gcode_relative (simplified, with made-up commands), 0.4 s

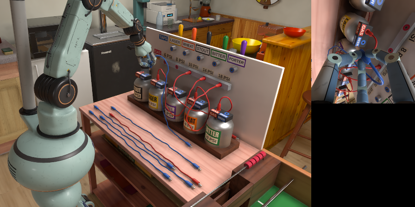R 577 167 334, 49 3 -87, 86 -15 48, 10, tips 0 -12 145, 13 6 145, -13 3 144. Base. Camera -305 -945 844, 57 67 -47, 78 -63 3

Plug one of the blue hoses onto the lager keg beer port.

G91 G1 X57.0 Y-15.9 Z-49.5 A-5.7 B-6.7 C6.0 S0.0
